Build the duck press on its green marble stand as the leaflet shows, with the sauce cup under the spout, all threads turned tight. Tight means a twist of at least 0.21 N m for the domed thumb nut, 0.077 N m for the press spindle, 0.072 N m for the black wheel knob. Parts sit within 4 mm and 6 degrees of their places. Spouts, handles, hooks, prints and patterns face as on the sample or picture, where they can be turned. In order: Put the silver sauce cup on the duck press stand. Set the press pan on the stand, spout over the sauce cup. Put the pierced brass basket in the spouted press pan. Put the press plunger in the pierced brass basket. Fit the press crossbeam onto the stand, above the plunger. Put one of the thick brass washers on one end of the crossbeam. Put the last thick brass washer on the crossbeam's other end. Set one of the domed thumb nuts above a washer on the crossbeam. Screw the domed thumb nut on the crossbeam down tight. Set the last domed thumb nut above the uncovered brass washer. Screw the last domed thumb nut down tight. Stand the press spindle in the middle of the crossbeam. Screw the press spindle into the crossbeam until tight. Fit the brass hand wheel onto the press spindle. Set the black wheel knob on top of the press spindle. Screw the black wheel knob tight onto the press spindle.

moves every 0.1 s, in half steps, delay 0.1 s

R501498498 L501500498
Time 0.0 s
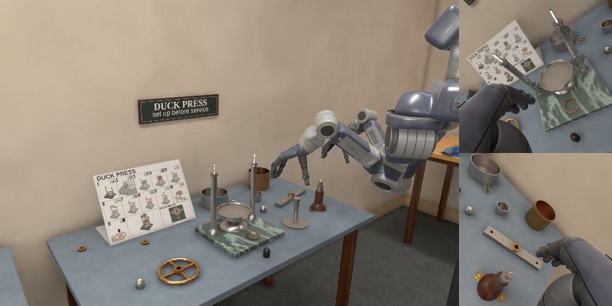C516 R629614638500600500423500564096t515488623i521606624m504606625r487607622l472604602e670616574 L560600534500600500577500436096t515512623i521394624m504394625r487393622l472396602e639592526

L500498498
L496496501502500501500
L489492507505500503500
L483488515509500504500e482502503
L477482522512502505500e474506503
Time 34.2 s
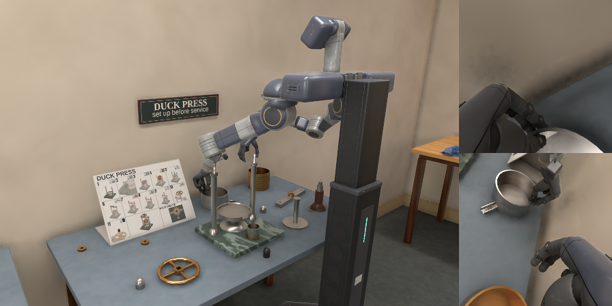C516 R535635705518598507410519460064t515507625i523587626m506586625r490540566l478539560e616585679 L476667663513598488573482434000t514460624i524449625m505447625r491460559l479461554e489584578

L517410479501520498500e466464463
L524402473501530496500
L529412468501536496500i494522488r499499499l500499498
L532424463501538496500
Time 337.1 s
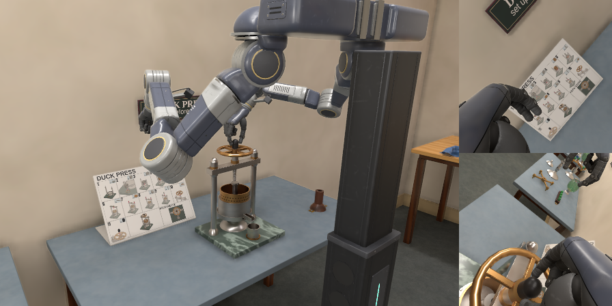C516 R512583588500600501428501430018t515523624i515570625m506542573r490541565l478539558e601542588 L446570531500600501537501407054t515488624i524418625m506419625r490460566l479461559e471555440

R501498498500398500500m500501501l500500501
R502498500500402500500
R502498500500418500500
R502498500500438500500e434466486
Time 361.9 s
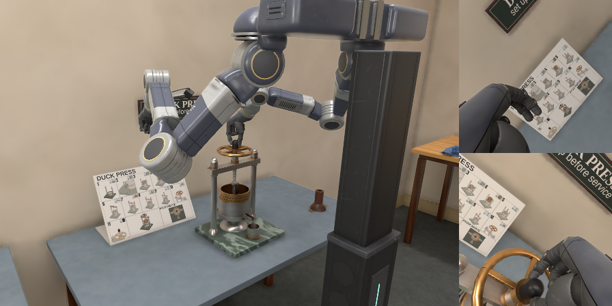C516 R511583587500600500439500579006t504532623i518563625m506544564r490541557l479541552e603553579 L446570531500600500537501407054t515488624i524418625m506419625r490460566l479461559e471555440

R506496500500498500500t505507499i500494498m500499501r501500500
R509496502500496500500t500499500i501501500
R509494504500496500500t501498500i501502500
R509494504500496500500t501497500i501503500
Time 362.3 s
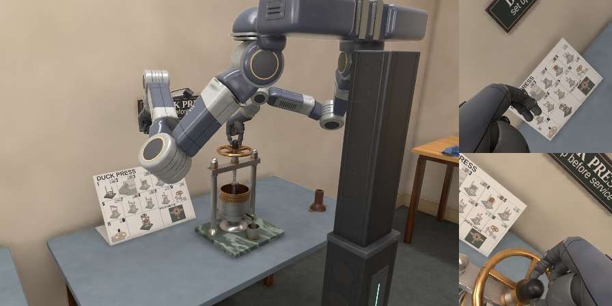C516 R511583587500600500437500578008t503531623i518564625m506544564r491542557l478541552e604553580 L446570531500600501537501407054t515488624i524418625m506419625r490460566l479461559e471555440

R507494502500496500500t502494500i500504500m500500501r500499501l500499501
R504492501500492500500t506487501i499513500m500500505r499500503
R504486499500486500500t508489501i498515500m500500506r499499503l500498505
R501478498500476500500t508493501i497508500m500500506r499499507e512482515
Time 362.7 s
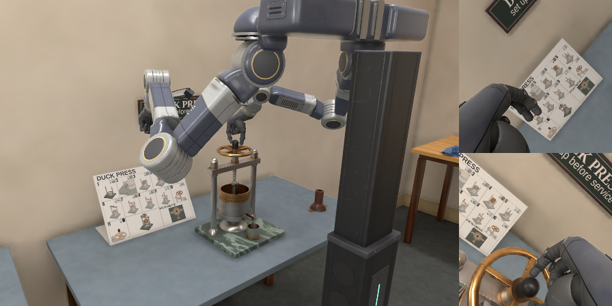C516 R512582588500600500434500575018t505524623i518571625m506543566r491541558l478541552e605552580 L446569531500600501537501407054t515488624i524418625m506419625r490460566l479461559e471555440

R501466498500464500500i498499500m500500505e518472522
R504460499500456500500t503500500m500500504e520468522
R504462499498460500500i499497500r500500502l501500502
R501472498498470500500
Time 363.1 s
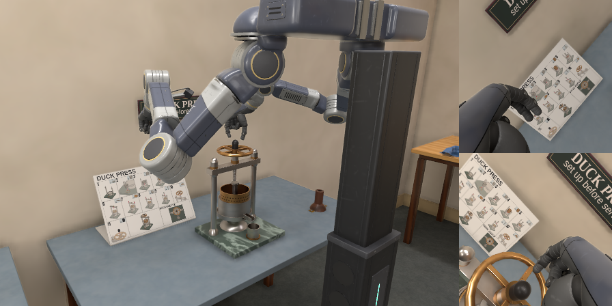C516 R512575588500600500417500556028t513517624i516578625m506543573r490540564l478539557e609547584 L446570531500600501537501407054t515488624i524418625m506419625r490460566l479461559e471555440

R502484500500484502500t501500500
Rl500500502
hold
R501500498l500500501
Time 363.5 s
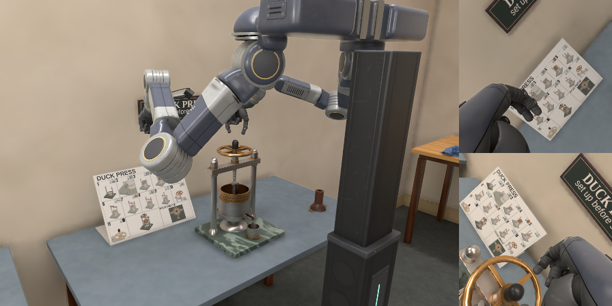C516 R512572588500600500410500544028t515517624i515577625m506543574r490540566l479539559e611545586 L446570531500600500537501407054t515488624i524418625m506419625r490460566l479461559e471555440

hold
Rt500498500i500502500
R507488504500508500500t500489500i500510500
R513472511500518500500t500481500i500518500
R536470528500526498500t500476500i500523499
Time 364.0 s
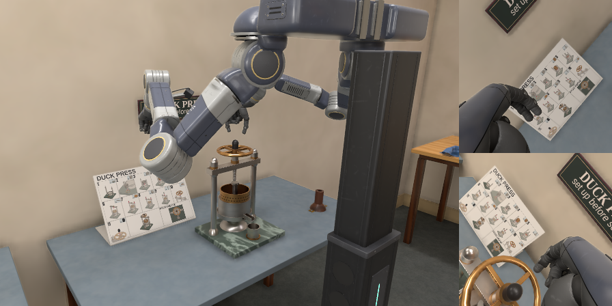C516 R513570589500600500412500548037t515511624i515583626m506543574r490540566l479539560e611544586 L446570531500600500537501407054t515488624i524418625m506419625r490460566l479461559e471555440

R563478546500528498500t500482500i500517499e539494498
R581488558500528500500e559500489
R588494562500528500500e563506480
R583496557500526500500e554506478
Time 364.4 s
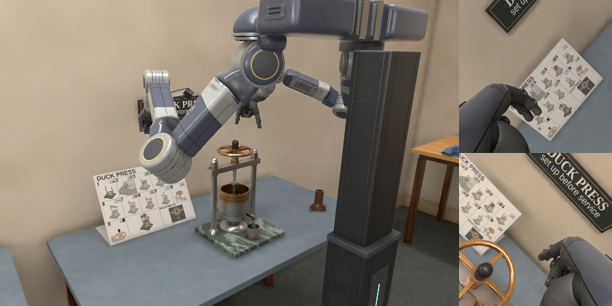C516 R527566600500600500424500565068t515490624i515604624m506543574r490540566l479539560e618544585 L446570531500600501537501407054t515488624i524418625m506419625r490460566l479461559e471555440

R570498548500524500500e545504480
R551498537500518500500
R533498525502514500500
R520498513501508498500
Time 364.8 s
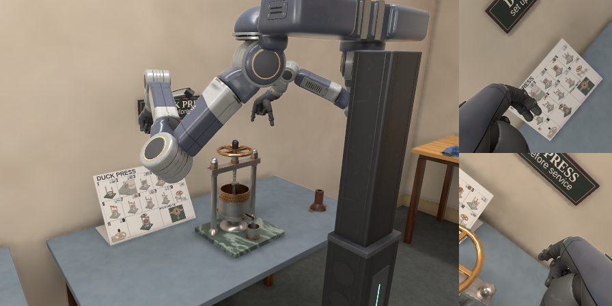C516 R539566609499600499435500576068t515490623i515603624m506543574r490540566l479539560e629545580 L446569531500600500537501407054t515488624i524418625m506419625r490460566l479461559e471555440

hold
R502498500500500500500
hold
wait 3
R499500496
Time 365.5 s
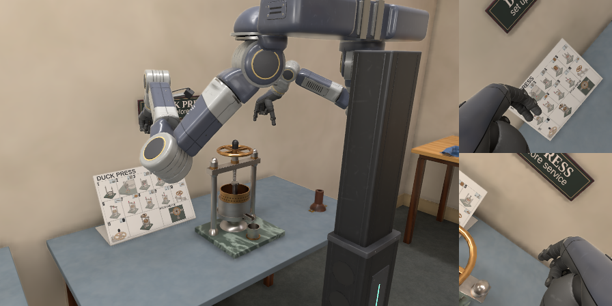C516 R542565611500600500438500578068t515490623i515603624m506543574r490540566l479539560e630545580 L446569531500600500537501407054t515488624i524418625m506419625r490460566l479461559e471555440

hold
hold
hold
hold
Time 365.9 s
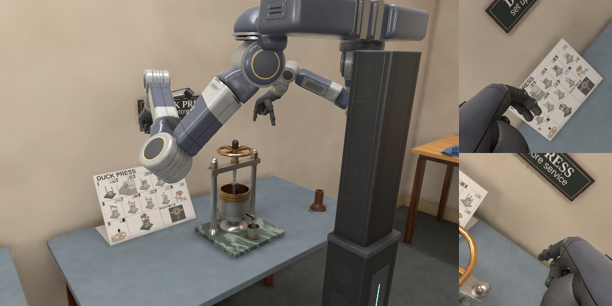C516 R541566611500600500438500578068t515490623i515603624m506543574r490540566l479539560e630545580 L446570531500600500537501407054t515488624i524418625m506419625r490460566l479461559e471555440

hold
hold
hold
hold
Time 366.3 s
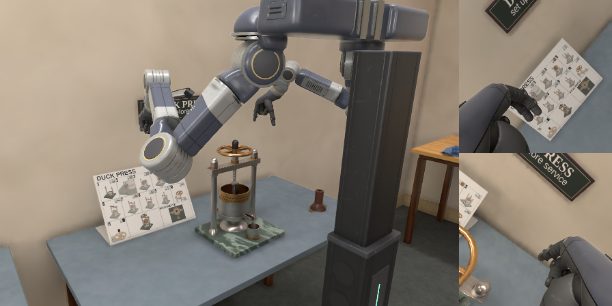C516 R541566611500600500438500578068t515490623i515603624m506543574r490540566l479539560e630545580 L446569531500600500537501407054t515488624i524418625m506419625r490460566l479461559e471555440

hold
hold
hold
hold
